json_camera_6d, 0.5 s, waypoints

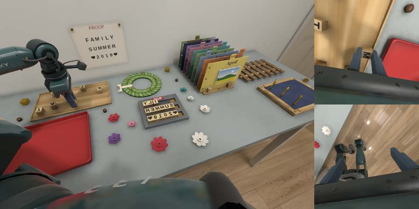R 355 6 139, 0 70 71, 93 26 -25, 110. L -339 -12 565, 0 70 72, 40 66 -64, 23. Base. Head 21 46. Camera 1238, 0 -70 -71
{"right": {"position": [0.355, 0.006, 0.139], "rotation": [0.359, -0.667, 0.653, 0.933, 0.257, -0.251], "gripper": 0.110}, "left": {"position": [-0.339, -0.012, 0.565], "rotation": [0.917, -0.287, 0.278, 0.400, 0.658, -0.638], "gripper": 0.023}, "base": [0.000, 0.000, 0.000], "head": [0.368, 0.796]}

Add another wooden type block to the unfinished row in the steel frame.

{"right": {"position": [0.354, 0.006, 0.138], "rotation": [0.359, -0.667, 0.653, 0.933, 0.257, -0.251], "gripper": 0.110}, "left": {"position": [-0.278, -0.032, 0.551], "rotation": [0.991, 0.097, -0.089, -0.132, 0.713, -0.689], "gripper": 0.017}, "base": [0.000, 0.000, 0.000], "head": [0.365, 0.795]}
